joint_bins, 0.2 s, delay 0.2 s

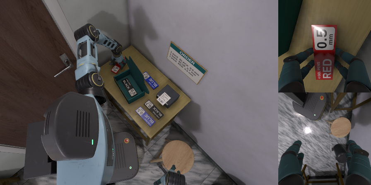R joints 57 62 -79 128 67 -85 37, 354 -199 171, 0 0 -100, 88 48 0, 112, tips 19 -66 131, 19 66 131, -19 66 131, -19 -66 131. L joints 37 95 -100 78 120 -31 -77, 193 628 27, -1 0 -100, -74 67 0, 47, tips 19 31 131, 19 -33 131, -19 -33 131, -19 31 131. Torso joints 801. Base. Camera 225 -112 1161, 7 39 -92, 98 -18 0

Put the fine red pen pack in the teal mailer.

128 128 128 128 128 128 128 255 128 128 128 128 128 128 128 128 128 128 128 128 128 128 128 128 128 128 127 74 128 128 128 128 128 128 128 128 128 128 128 128 128 128 128 128
